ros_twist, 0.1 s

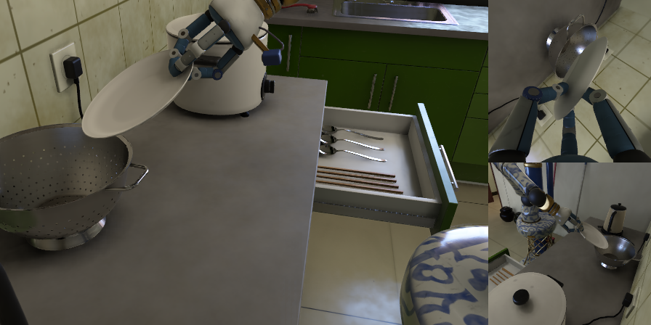R 484 391 1023, -3 81 -59, -3 58 81, 0, tips 0 -10 145, 3 2 146, -6 2 146. Camera -154 509 1259, 80 -28 -53, -32 -95 2

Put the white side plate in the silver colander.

twist: {linear: {x: -0.033, y: 0.227, z: 0.019}, angular: {x: -0.25, y: 0.01, z: 0.08}}
gripper: {position: 0.034}
thumb: {thumb_x: 0.000, thumb_y: 0.000, thumb_z: 0.000}
index: {index_x: 0.000, index_y: 0.000, index_z: 0.000}
middle: {middle_x: 0.000, middle_y: 0.000, middle_z: 0.000}
